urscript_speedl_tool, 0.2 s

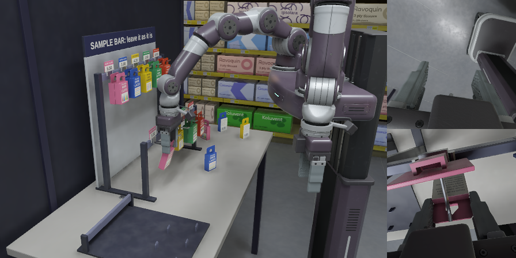R -80 488 1139, 0 100 0, 36 0 93, 52. L 288 411 761, 0 100 0, 1 0 100, 66. Base. Camera 1480, 0 35 94, 100 -1 0

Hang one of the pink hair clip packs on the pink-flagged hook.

speedl(in_tool([0.097, 0.001, 0.013, 0.00, 0.00, 0.00]), a=5) # right
rq_move(120) # right
speedl(in_tool([0.000, 0.000, 0.000, 0.00, 0.00, 0.00]), a=5) # left
rq_move(76) # left
set_base([0.000, 0.000, 0.00])
